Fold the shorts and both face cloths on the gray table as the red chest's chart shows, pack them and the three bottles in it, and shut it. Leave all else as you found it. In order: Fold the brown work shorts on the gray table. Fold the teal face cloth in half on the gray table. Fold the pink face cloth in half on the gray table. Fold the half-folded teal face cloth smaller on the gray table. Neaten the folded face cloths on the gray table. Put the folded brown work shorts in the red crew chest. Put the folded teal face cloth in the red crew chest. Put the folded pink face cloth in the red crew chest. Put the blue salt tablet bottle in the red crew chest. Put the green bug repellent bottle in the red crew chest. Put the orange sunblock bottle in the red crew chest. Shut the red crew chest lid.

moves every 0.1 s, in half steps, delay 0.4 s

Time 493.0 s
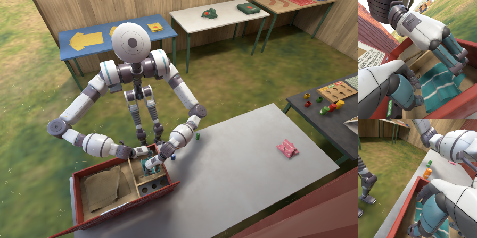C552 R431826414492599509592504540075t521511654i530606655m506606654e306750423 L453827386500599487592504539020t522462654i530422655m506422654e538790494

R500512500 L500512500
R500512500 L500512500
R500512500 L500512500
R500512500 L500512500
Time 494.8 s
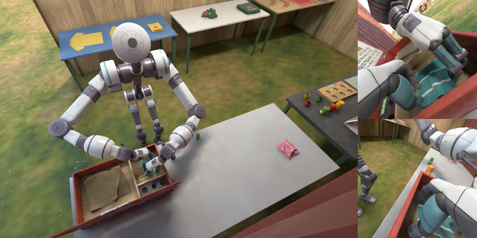C552 R431832415492599509592504540075t521511654i530606655m506606654e307752423 L453833386500599487592505539020t521462653i530422655m506422654e537793495

R498504499
Lt500501500i500499500
R503504499
R509504500 L501506498
R512504500
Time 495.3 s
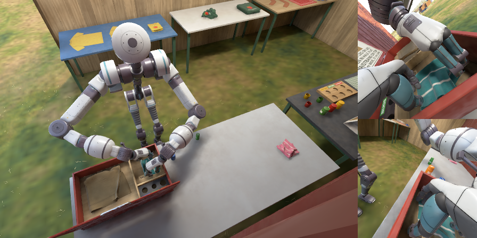C552 R431833415492599509592503540075t521511654i530606655m506606654e307753423 L453833386501599487592504539020t521462653i530422655m506422654e537793495

R513504501m500502501 L500504500t500501500
R513504501
R513504501
R514504499m500504502 L501504498i501500500
R514504499m500505502 Lt500501500
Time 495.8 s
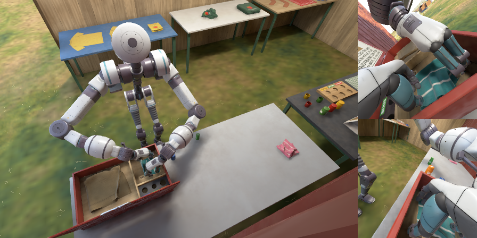C552 R433833415492599509592503540074t521511654i530606655m506604654e308753423 L453833386501599487592504539020t521462653i530422655m506422654e537793495

R513504501
R513506501m499505501
R513506501m499506501 L500506500
R514504499 Li499499500
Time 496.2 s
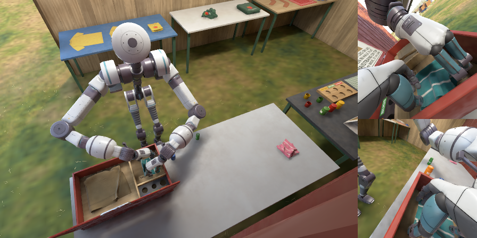C552 R436833415492599509592503540074t521510653i530606655m506603654e311754422 L453833386501599487592504539020t521462653i530422655m506422654e537793495

Lt500501501
Lt500499500i499501500
Rm500505500 Lt501496499i500504499m500501499
L501506498t501494499i500505499m500502500
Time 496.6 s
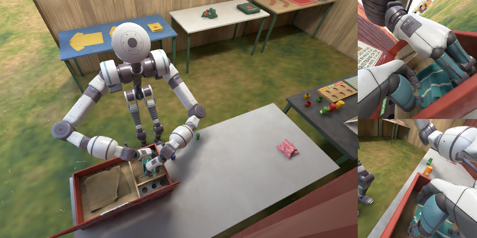C552 R438833415493599509592503540075t521510653i530606655m506605655e313755421 L453833386501599487592504539020t521462653i531422654m506422654e537793495

Rm500504500 Lt501496499i500503499
hold
Rm499502501
Lt500501501i500499501
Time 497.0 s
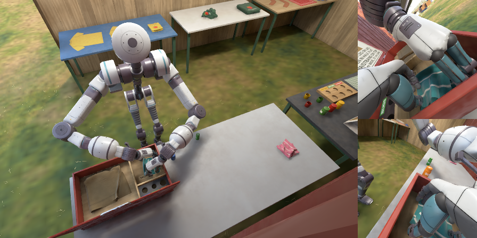C552 R439833415493599509592503540076t521510653i530606655m506607655e313755420 L453833386501599487592504539017t521461652i530424654m506422654e537793495

Rm499501501 Lt500502501
hold
R500498500 L500496500
R498486499m500501501 L500482500
R497470496m501500500 L501464498
R497458496m501498500 L501450498t500503500i500497500m500498500
R495452497m500498499 L502444501
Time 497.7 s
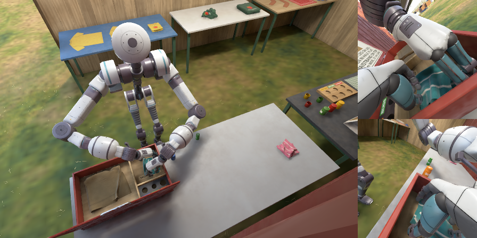C552 R439833415493599509592503540076t521510653i530606655m505607655e313755420 L453833386500599487592505539013t521458652i530426654m506423654e537793495

R494450499 L501442503
R494444494e492472498 L505436503
R496440491e496470495 L508432502
R499440490e498470495 L516430504
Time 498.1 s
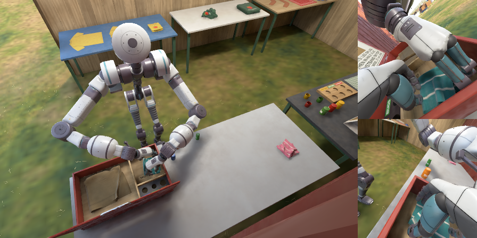C552 R438826414492599509592504540076t521510653i530606655m506607655e312752420 L454826386500599487592505539017t521461653i530424654m506423654e538789493

R501438489 L522432505
R502438483 L532434508
R505440478498500499500 L541440513
R511446472496500498500 L550450516t500504500i500496500m500496500
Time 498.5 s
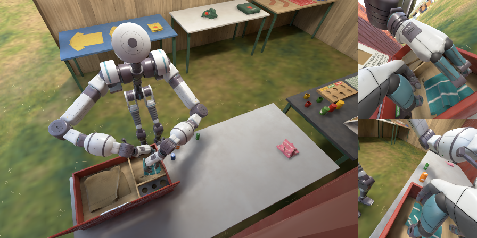C552 R437815413492599509592504540076t521510653i530606655m506606654e310746420 L455812386501599487592505539020t521462653i530422654m506422654e541784491

R516450468495500497500 L557458517t500505500i500495500m500495500
R519456465495500497500 L558466518t500504500i500496500m500497500
R521462461493500496500e518482487 L558474518t500505500i500495500m500496500e536478526
R523470462493500496500e521482487 L555478517i500497500
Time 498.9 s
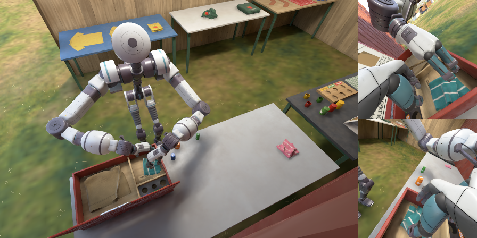C552 R438802409493599508592504540076t521510653i530606655m506606654e311742419 L462799389501599487592505539020t521462653i530422654m506421654e546778493

R522478464493500496500 L553482516t500506500i500494500m500494500
R520482468493500496500 L547486514t500502500i500498500m500497500
R518488471495500497500 L541490513t500505500i500495500m500495500
R514492478496500498500 L529494509t500507500i500493500m500493500
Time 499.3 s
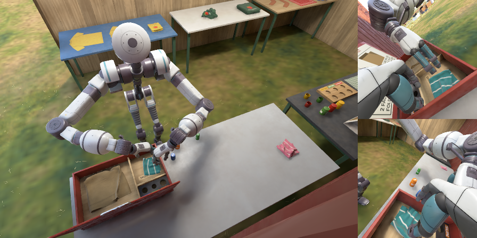C552 R441794403495600505592503540076t521510653i530606655m506606654e313740417 L472793392500599487592505539030t521467653i530417654m506417654e552776497

R509496489 Lt500510500i500490500m500491500
L504500502m500492500
R498500499
Lm500498500
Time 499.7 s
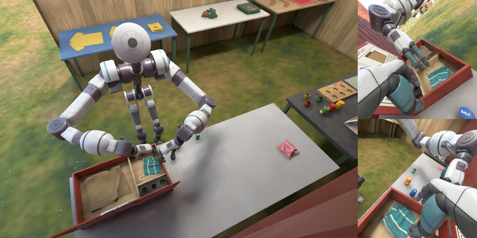C552 R446790395497600500592502539076t521510653i530606655m506606654e318738415 L483790395500599487592505539042t521473653i530411654m506411654e557773503

hold
R499500502497500501500 L498502499t501498500i500501500m500502500
R493500508496500500500 L489502494m500501500
R486500513492500498500 L479504488t501492500i500504500m500502500
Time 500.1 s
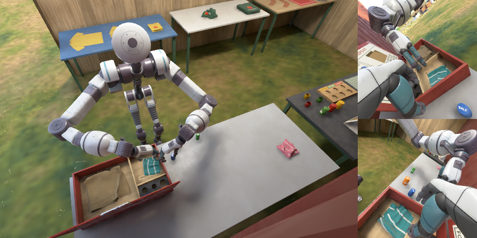C552 R447790394497600500592502539076t521510653i530606655m506606654e318738414 L484789396500599487592505539059t521481653i530402654m506402654e558773503

R479500518489500499500 L468504484t500498500i500502500m500502500
R473502520488500500500 L462506481t500497500i500505500m500505500
R473506524489500499500 L458506481t499497500i500505500
R474510527489500499500 L458510481m500505500
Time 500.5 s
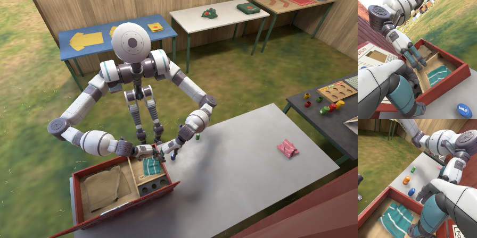C552 R446790395497600498592503539076t521510653i530606655m506606654e316738415 L483790395500599487592505539057t521480653i530403654m506403654e556773502

R477518526487500499500e467492518 L453512481502500501500i500504500m500505500
R480526523487500499500 L452516480t500497500i500504500m500505500
R489536519488500498500 L451522482i500504500m500505500
R499542515489500499500 L451528485t500496500i500504500m500505500
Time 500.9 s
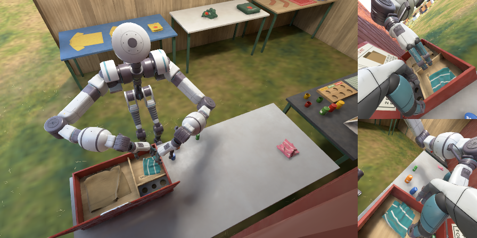C552 R441790399498600491592506539076t521510653i530606655m506606654e311737418 L476791392501599488592504539048t522476653i530408654m506407654e553774498

R505544507489500499500 L455534487500500500500i500504500m500505500
R510542503491500500500 L458538488t500496500i500504500m500505500
R511544501 L467544493500500500500t500493500i500504500m500505500
R513540498498500499500 L473548494t500497500i500504500m500504500e486516497
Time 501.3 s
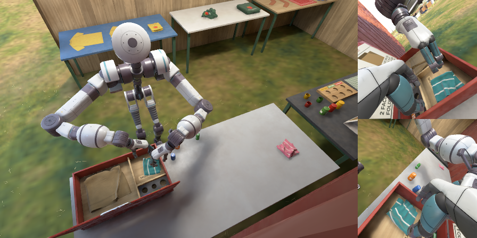C552 R437796403499598480592509538076t521510653i530606655m506606654e305738422 L465795388500599489592504539038t521472653i530414654m506414654e546777491

R512538495 L480550496t500497500i500504500
R510538494 L486548497t500497500
R509534496e509508496 L491546500
R506530497 L495542502t500496499i500503499m500502499
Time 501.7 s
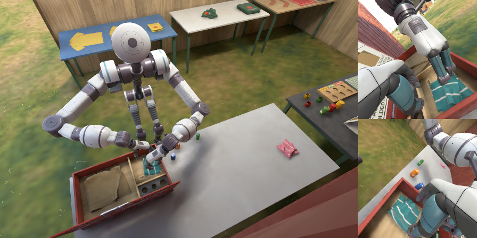C552 R439804404499597476592510537076t521510653i530606655m506606654e306741422 L458802386500599489592504539029t521468653i530418654m506419654e542780489

R505526496 L497536501t500500501i501500500m500501500
R504524497 L499532502t500499500i500501500
R504514497 L500520500t500494499i500503500m500501500
Lt500498499i500499500m500499500
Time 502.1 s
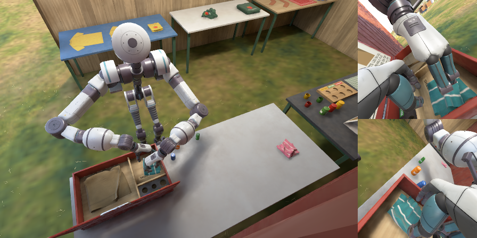C552 R441812403499597476592510537076t521510653i530606655m506606654e309744421 L454813385500599489592504539021t521463653i530422654m506421654e539784490

Lt500501500
hold
Lt500502501
R500506500 L500504500
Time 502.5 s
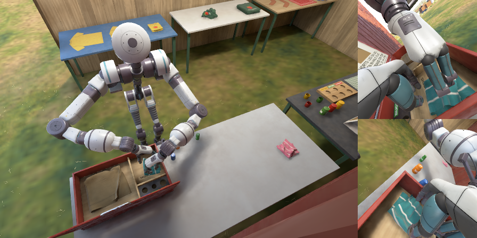C552 R442816402499597476592510537076t521510653i530606655m506606654e309746420 L454818385500599489592504539018t522461653i530423654m506422654e539786491

R500510500 L500510500
R501512498 L500514500
R501512498 L498512499
R501512498 L498510499
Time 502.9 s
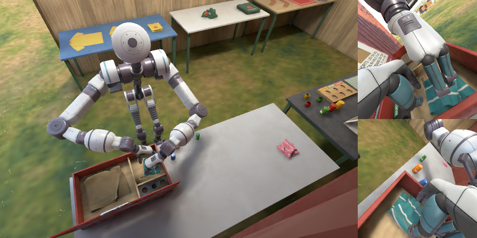C552 R442816402499597476592510537076t521510653i530606655m506606654e309746420 L454818385500599489592504539020t521462653i530422654m506421654e539786491

R498512499 L499512502
R499512497 L499512502
R500514500 L500512500
R503512499 L500512500
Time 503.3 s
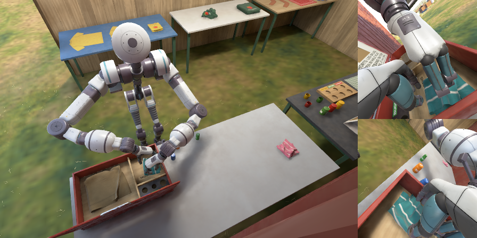C552 R442819402499597476592510537076t521510653i530606655m506606654e310747420 L454820385500599489592504539020t521462653i530422654m506421654e538787491

R501512498 L500512500
R501512498 L500512500
R500512500 L500512500
R500510500 L500512500
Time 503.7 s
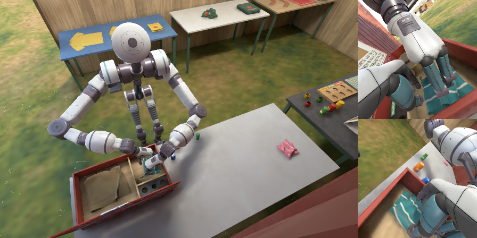C552 R442821402499597476592510537076t521510653i530606655m506606654e310748421 L454823385500599489592504539020t521462653i530422654m506421654e538788492

R500512500 L500512500
R501512498 L500512500
R501512498 L500514500
R499512497 L500512500
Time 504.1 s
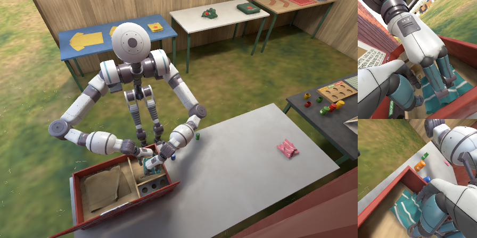C552 R443824401499597476592510537076t521510653i530606655m506606654e310749421 L454825385500599489592504539020t521462653i530422654m506421654e537789493

R498512499 L500512500
R500512500 L499512502
R501512498 L499512502
R501512498 L500512500
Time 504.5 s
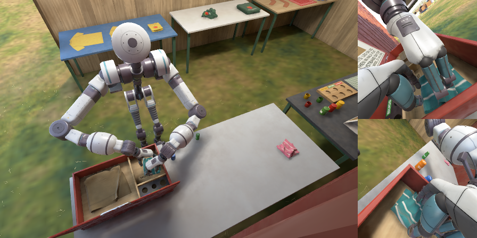C552 R443826401499597476592510537076t521510653i530606655m506606654e311751421 L454828385500599489592504539020t521462653i530422654m506421654e537790493

R501512498 L500512500
R500512500 L500512500
R500512500e504498497 L500512500
hold
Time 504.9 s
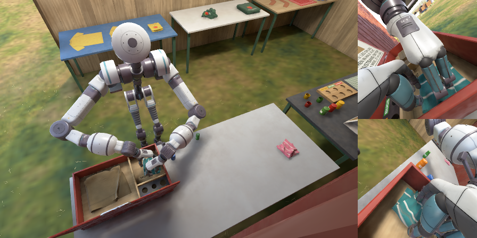C552 R443828401499597476592510537076t521510653i530606655m506606654e311751421 L454830385500599489592504539020t521462653i530422654m506421654e537791494

hold
hold
hold
hold
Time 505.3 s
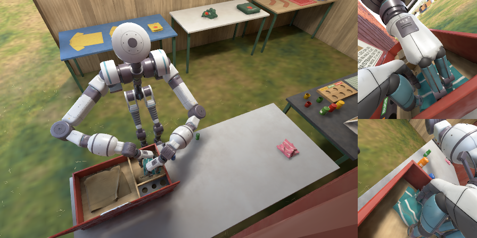C552 R443831401499597476592510537076t521510653i530606655m506606654e311752421 L454832385500599489592504539020t521462653i530422654m506421654e536792494

hold
L500504500
L500508500
L498510499
L500510500
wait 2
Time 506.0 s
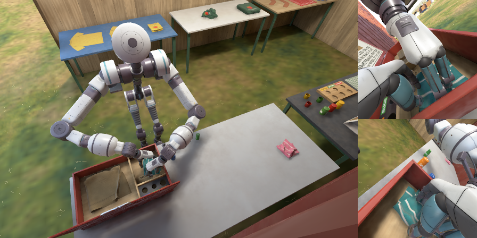C552 R443831401499597476592510537076t521510653i530606655m505606654e312752421 L454833385500599489592504539020t521462653i530422654m506421654e536792494

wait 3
R499502497
R499504497
hold
R501504498
Lt501501500
